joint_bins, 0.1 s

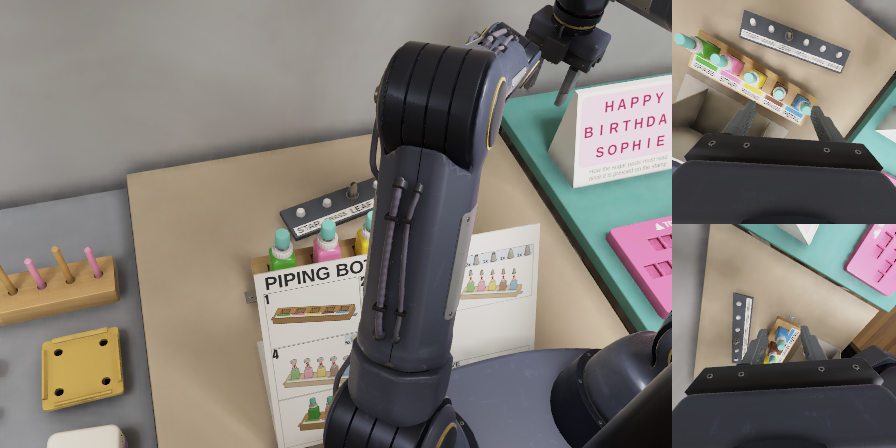R joints -29 34 -37 74 0 77 56, 530 -233 322, 0 0 -100, -86 -51 0, 47. L joints -46 41 -9 87 -26 61 76, 471 -31 271, 22 11 -97, 42 -91 0, 80. Torso joints 572. Base. Camera -137 352 951, 59 -21 -78, -28 -96 5

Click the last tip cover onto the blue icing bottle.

128 128 128 128 128 128 128 109 137 122 131 123 137 140 115 184 128 128 128 128
